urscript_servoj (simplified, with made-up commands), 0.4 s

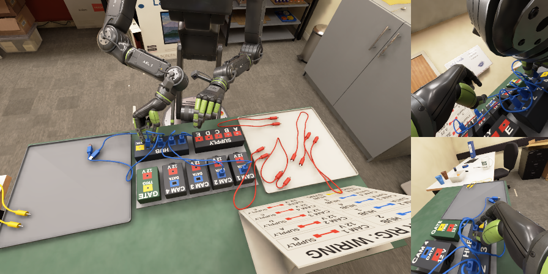R joints 47 15 -71 83 -9 -98 156, 594 -120 87, 74 9 -67, 13 -99 1, 5, tips 14 30 124, 16 55 126, 6 45 63, -10 43 56, -22 41 51. L joints 8 8 -26 103 -23 -19 29, 562 46 148, 78 -21 -60, -55 23 -80, 12, tips 15 -27 124, 15 -66 125, 6 -43 74, -10 -41 66, -21 -39 59. Torso joints 432. Base. Camera 937 68 625, -57 1 -82, -6 100 5
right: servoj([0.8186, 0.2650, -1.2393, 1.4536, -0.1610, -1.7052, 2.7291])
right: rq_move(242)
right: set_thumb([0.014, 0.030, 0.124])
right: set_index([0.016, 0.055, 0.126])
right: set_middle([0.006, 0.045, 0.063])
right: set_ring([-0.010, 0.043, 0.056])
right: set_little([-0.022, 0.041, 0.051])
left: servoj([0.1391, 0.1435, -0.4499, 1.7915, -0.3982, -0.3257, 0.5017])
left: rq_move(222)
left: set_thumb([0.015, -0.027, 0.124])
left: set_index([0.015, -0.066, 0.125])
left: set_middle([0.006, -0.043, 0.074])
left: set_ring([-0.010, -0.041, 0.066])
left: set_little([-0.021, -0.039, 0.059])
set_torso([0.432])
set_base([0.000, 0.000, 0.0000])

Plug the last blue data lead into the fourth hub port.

right: servoj([0.7762, 0.2411, -1.1799, 1.4377, -0.2178, -1.6897, 2.6869])
right: rq_move(255)
right: set_thumb([0.017, 0.049, 0.118])
right: set_index([0.020, 0.036, 0.117])
right: set_middle([0.006, 0.045, 0.062])
right: set_ring([-0.011, 0.042, 0.056])
right: set_little([-0.021, 0.041, 0.052])
left: servoj([0.1448, 0.1528, -0.4596, 1.7906, -0.4182, -0.3306, 0.5323])
left: set_middle([0.006, -0.043, 0.075])
left: set_ring([-0.010, -0.041, 0.065])
left: set_little([-0.021, -0.039, 0.058])
set_base([0.000, 0.000, 0.0001])
